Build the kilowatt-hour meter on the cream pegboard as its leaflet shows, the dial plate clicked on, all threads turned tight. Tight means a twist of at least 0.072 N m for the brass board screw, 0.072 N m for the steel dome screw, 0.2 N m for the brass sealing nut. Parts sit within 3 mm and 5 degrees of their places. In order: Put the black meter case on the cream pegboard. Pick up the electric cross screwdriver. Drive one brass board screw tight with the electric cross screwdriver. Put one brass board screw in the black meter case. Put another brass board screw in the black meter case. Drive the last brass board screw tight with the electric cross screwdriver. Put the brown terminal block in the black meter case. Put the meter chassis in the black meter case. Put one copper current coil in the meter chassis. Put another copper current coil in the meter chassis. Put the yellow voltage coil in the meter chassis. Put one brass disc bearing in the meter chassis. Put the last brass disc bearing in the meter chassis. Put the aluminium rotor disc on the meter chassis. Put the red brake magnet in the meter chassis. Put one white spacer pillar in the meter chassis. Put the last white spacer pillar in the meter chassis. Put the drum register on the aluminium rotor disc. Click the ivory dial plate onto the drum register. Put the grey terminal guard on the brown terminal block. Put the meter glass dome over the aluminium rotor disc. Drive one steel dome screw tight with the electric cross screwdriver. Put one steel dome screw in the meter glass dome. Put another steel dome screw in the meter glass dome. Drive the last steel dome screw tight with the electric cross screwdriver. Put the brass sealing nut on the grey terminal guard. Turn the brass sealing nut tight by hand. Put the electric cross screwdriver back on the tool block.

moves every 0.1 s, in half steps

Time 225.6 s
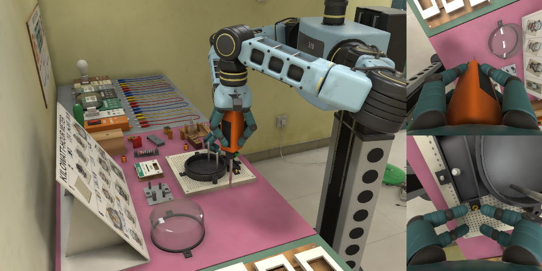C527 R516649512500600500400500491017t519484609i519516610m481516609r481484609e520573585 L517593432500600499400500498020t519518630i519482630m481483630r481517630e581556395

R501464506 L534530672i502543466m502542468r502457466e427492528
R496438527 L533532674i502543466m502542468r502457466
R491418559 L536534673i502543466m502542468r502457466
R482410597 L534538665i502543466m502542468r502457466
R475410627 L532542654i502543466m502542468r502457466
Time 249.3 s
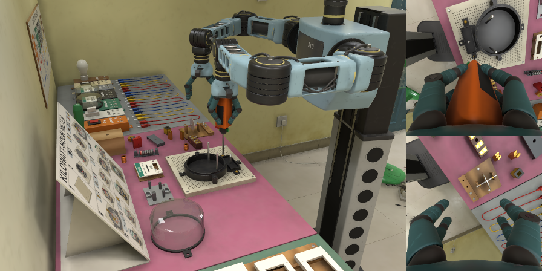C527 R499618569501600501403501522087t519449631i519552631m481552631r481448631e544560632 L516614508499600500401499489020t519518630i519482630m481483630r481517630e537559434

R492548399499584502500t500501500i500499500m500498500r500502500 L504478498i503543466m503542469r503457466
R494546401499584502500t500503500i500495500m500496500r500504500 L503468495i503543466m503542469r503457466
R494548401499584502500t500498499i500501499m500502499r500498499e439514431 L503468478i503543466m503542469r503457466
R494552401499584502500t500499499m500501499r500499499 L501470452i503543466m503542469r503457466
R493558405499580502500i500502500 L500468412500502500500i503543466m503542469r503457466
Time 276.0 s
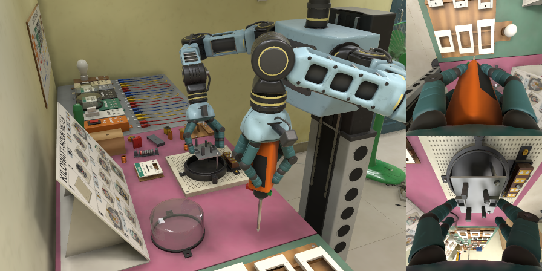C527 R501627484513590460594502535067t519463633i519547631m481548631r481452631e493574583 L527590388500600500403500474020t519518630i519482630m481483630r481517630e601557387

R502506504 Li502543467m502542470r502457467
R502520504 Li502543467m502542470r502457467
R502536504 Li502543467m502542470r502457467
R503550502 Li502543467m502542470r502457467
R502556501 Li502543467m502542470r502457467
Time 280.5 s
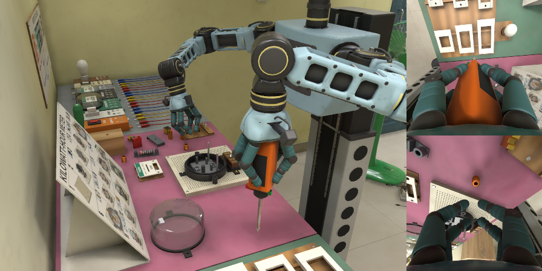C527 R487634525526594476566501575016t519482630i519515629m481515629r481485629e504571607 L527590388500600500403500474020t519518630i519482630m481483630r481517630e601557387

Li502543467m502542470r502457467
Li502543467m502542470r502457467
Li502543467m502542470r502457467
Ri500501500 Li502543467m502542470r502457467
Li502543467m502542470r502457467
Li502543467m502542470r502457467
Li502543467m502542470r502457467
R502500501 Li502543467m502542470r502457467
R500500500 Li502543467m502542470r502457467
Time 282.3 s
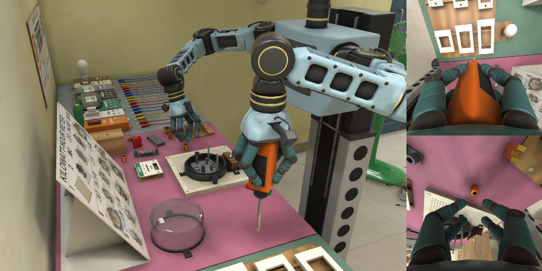C527 R486639526526594478564500577026t519479631i519521631m481521631r481479631e504573606 L527590388500600500403500474020t519518630i519482630m481483630r481517630e601557387

R505540503 Li502543467m502542470r502457467
R503542502 Li502543467m502542470r502457467
R503536502 Li502543467m502542470r502457467
R502526501 Lt499472485i502543467m502542470r502457467
Li502543467m502542470r502457467
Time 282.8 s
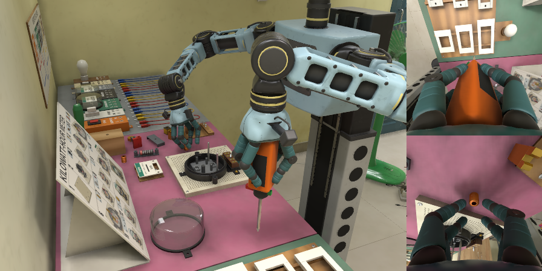C527 R487646526527594478564500577026t519479631i519521631m481521631r481479631e504575605 L527590388500600500403500474019t519518630i519482630m481483630r481517630e601557387

R502506501 Li502543467m502542470r502457467
Li502543467m502542470r502457467
Li502543467m502542470r502457467
Li502543467m502542470r502457467
Li502543467m502542470r502457467
Rt500504500i500494500m500495500r500505500 Li502543467m502542470r502457467
Li502543467m502542470r502457467
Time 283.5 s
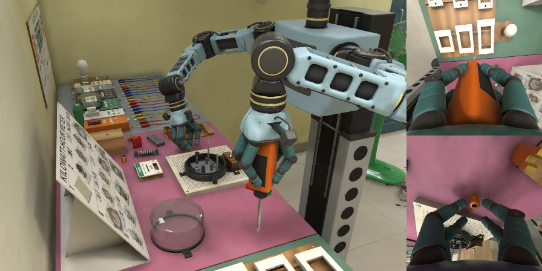C527 R487647526526594478564500577025t519480631i519521631m481520631r481479631e504576605 L527590388500600500403500474019t519517630i519482630m481483630r481517630e601557387

Rt500505500r500505500 Li502543467m502542470r502457467
Rt500505500i500495500m500495500r500505500 Li502543467m502542470r502457467
Rt500505500i500496500m500496500r500505500 Li502543467m502542470r502457467
Rt500502499i500495498m500496499r500504499 Li502543467m502542470r502457467
Rt500504498i500490496m500493497r500507497 Li502543467m502542470r502457467
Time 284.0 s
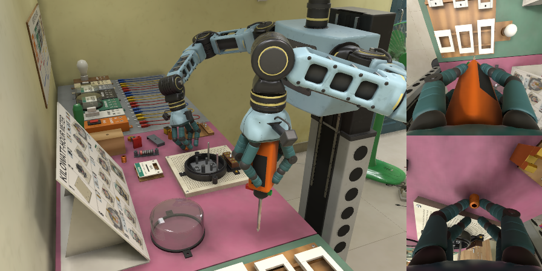C527 R487647526526594478564500577015t519485631i519516632m481514631r481486631e504576605 L527590388500600500403500474019t519517630i519482630m481483630r481517630e601557387

Rt500506497i500487495m500491496r500509496 Li502543467m502542470r502457467
Ri500489496m500493497 Li502543467m502542470r502457467
R501494503t500508498i500488496m500495498r500506498 Li502543467m502542470r502457467
R501486503 Li502543467m502542470r502457467
R502468501500498500500 Li502543467m502542470r502457467
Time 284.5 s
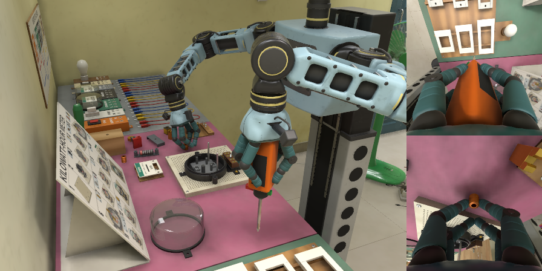C527 R487647526526594478564500577013t519485631i519514631m481507628r481494628e504575605 L527590388500600500403500474019t519517630i519482630m481483630r481517630e601557387

R504446498500492500500 Li502543467m502542470r502457467
R511418484500476500500 Li502543467m502542470r502457467
R521398466500460500500 Li502543467m502542470r502457467
R533396438500440500500 Li502543467m502542470r502457467
R548406414500428500500 Li502543467m502542470r502457467
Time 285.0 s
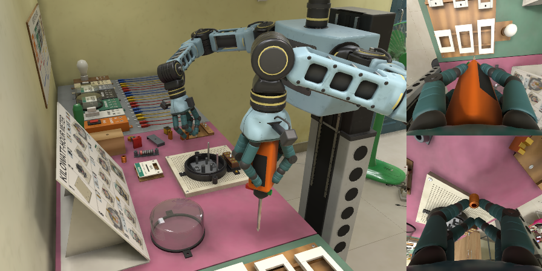C527 R489632521529594483550500586013t519485631i519514631m481507628r481494628e501572602 L527590388500600500403500474019t519517630i519482630m481483630r481517630e601557387

R556426398500420500500 Li502543467m502542470r502457467
R562442390500416500500e446482363 Li502543467m502542470r502457467
R564452384500414500500 Li502543467m502542470r502457467
R569460380500416500500 Li502543467m502542470r502457467
R571478376500422500500 Li502543467m502542470r502457467
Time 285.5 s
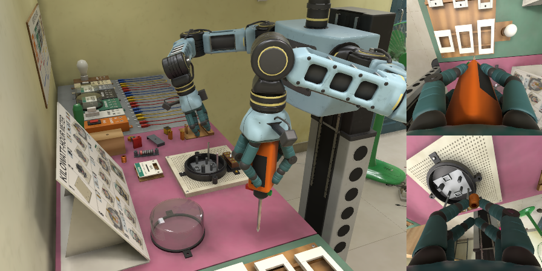C527 R500620500534594501497500600013t519485631i519514631m481507628r481494628e491568576 L527590388500600500403500474019t519517630i519482630m481483630r481517630e601558387

R568502384498432499500 Li502543467m502542470r502457467
R550542418498454499500 Li502543467m502542470r502457467
R529576454497474501500 Li502543467m502542470r502457467
R513586485 Li502543467m502542470r502457467
R503576499 Li502543467m502542470r502457467
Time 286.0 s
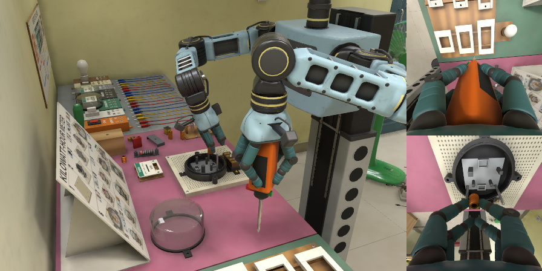C527 R509627485533594512466499594013t519485631i519514631m481507628r481494628e492572555 L528590387500600500403500474019t519517630i519482630m481483630r481517630e601558387

R501548503 Li502543467m502542470r502457467
Li502543467m502542470r502457467
Li502543467m502542470r502457467
R502502504500500500500 Li502543467m502542470r502457467
Li502543467m502542470r502457467
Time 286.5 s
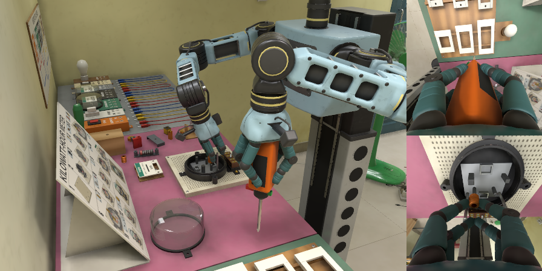C527 R509634485532594512466500594013t519485631i519514631m481507628r481494628e492575555 L528590388500600500403500474019t519517630i519482630m481483630r481517630e601558387

Li502543467m503542470r502457467
R501500503499500502500 Li502543467m503542470r502457467
R503504502498500503500 Li502543467m503542470r502457467
R505508503497500505500 Li502543467m503542470r502457467
R504508505 Li502543467m503542470r502457467
R504508505 Li502543467m503542470r502457467
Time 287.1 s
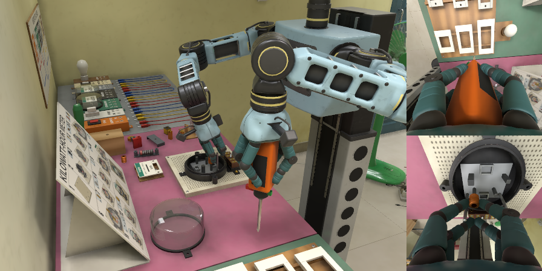C527 R509635485531595511466500594013t519485631i519514631m481507628r481494628e492575555 L527590388500600500403500474019t519517630i519482630m481483630r481517630e601558387

R502508504 Li502543467m503542470r502457467
R502508504 Li502543467m503542470r502457467
R501508503 Li502543467m503542470r502457467
R501508503 Li502543467m503542470r502457467
R501510503 Li502543467m503542470r502457467
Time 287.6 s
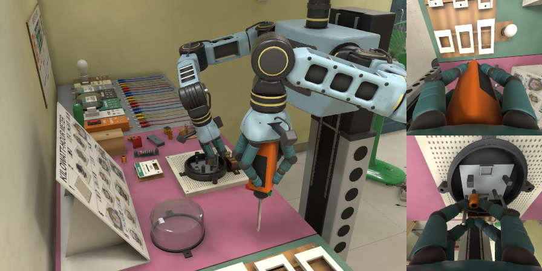C527 R509636485530595511466500594013t519485631i519514631m481507628r481494628e492576556 L527590388500600500403500474019t519517630i519482630m481483630r481517630e601558387

R502512504 Li502543467m503542470r502457467
R502512504 Li502543467m503542470r502457467
R501512503 Li502543467m503542470r502457467
R501512503 Li502543467m503542470r502457467
R502512501 Li502543467m503542470r502457467
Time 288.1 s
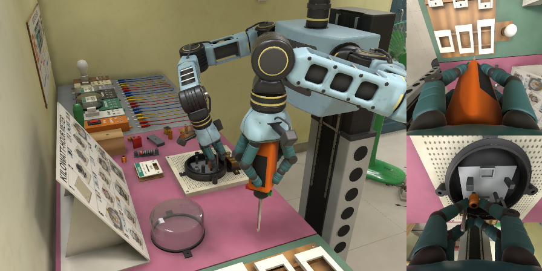C527 R509639485530595511466500594013t519485631i519514631m481507628r481494628e493577555 L527590388500600500403500474019t519517630i519482630m481483630r481517630e601558387

R502512501 Li502543467m503542470r502457467
R501512503 Li502543467m503542470r502457467
R502510504 Li502543467m503542470r502457467
R502508504 Li502543467m503542470r502457467
Li502543467m503542470r503457467
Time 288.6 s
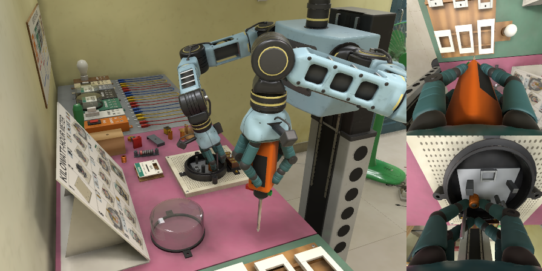C527 R509641485530595511466500594013t519485631i519514631m481507628r481494628e493578555 L527590388500600500403500474019t519517630i519482630m481483630r481517630e601558387

Li502543467m503542470r503457467
Li502543467m503542470r503457467
Li502543467m503542470r503457467
Li502543467m503542470r503457467
Li503543467m503542470r503457467
Rt500505498i500492497m500498499r500502499 Li503543467m503542470r503457467
Rt500502500i500498500m500499500r500501500 Li503543467m503542470r503457467
Rt500499500i500501500m500501500r500499500 Li503543467m503542470r503457467
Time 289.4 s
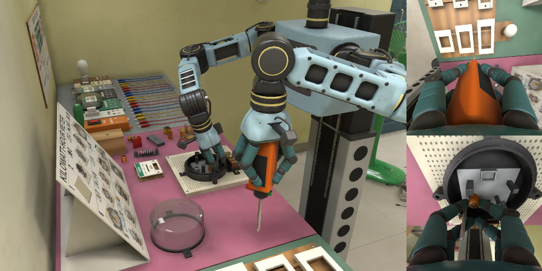C527 R509641485530595511466500594014t519484632i519514631m481507628r481494628e493578555 L527590388500600500403500474019t519517630i519482630m481483630r481517630e601558387

Rt500497500i500504500m500504500r500496500 Li503543467m503542470r503457467
Rt500496499i500505500m500505500r500495500 Li503543467m503542470r503457467
Rm500504500r500496500 Li503543467m503542470r503457467
Rt500499500i500504500 Li503543467m503542470r503457467
Ri500504500 Li503543467m503542470r503457467
Ri500504501 Li503543467m503542470r503457467
Li503543467m503542470r503457467
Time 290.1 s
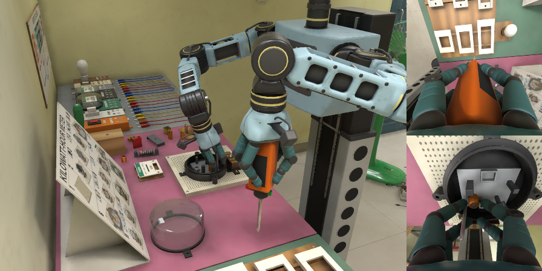C527 R509642485530595511466500594022t519481631i519519631m481512628r481489629e493578555 L527590388500600500403500474019t519517630i519482630m481483630r481517630e601558387

Ri500503501 Li503543467m503542470r503457467
Li503543467m503542470r503457467
R501496503 Li503543467m503542470r503457467
R501476503 Li503543467m503542470r503457467
R501448503 Li503543467m503542470r503457467
R503410502i500499500m500503501r500496501 Li503543467m503542470r503457467
R494388505500506500500m500505502r500494502 Li503543467m503542470r503457467
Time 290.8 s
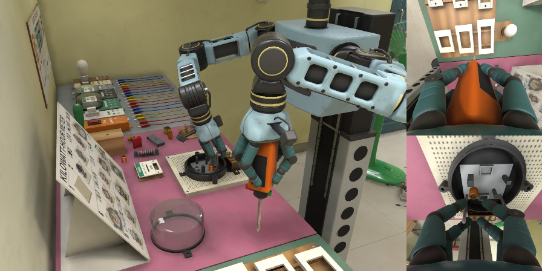C527 R509633485530595510466501594024t519481631i519521631m481513629r481487629e492575556 L527590388500600500403500474019t519517630i519482630m481483630r481517630e601558387

R462392513501522498500m500505502r500494502 Li503543467m503542470r503457467
R424414522501544498500m500504502r500495502 Li503543467m503542470r503457467
R393452531501564498500m500503501r500497501 Li503543467m503542470r503457467
R378482535501578498500 Li503543467m503542470r503457467
R380502536501584498500 Li503543467m503542470r503457467
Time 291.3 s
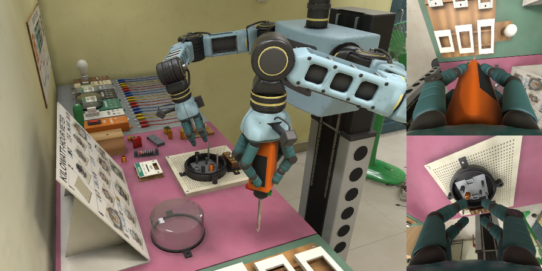C527 R493621489533594500499500600023t519481631i519520631m481518631r481482631e491569563 L527590388500600500403500474019t519517630i519482630m481483630r481517630e601558387

R387512533500586500500r500499500 Li503543467m503542470r503457467
R393516531500588500500 Li503543467m503542470r503457467
R398518531500588500500 Li503543467m503542470r503457467
R401518531500588500500 Li503543467m503542470r503457467
R403518530499588502500 Li503543467m503542470r503457467
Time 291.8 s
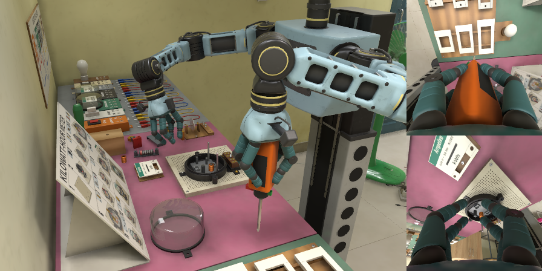C527 R472624494528594482555499583023t519481631i519520631m481519631r481481631e491570572 L527590388500600500403500474019t519517630i519482630m481483630r481517630e601558387

R405518529499588502500 Li503543467m503542470r503457467
R405518529499588502500 Li503543467m503542470r503457467
R405520529499588502500 Li503543467m503542470r503457467
R402522529499588502500 Li503543467m503542470r503457467
R396526530499588502500 Li503543467m503542470r503457467
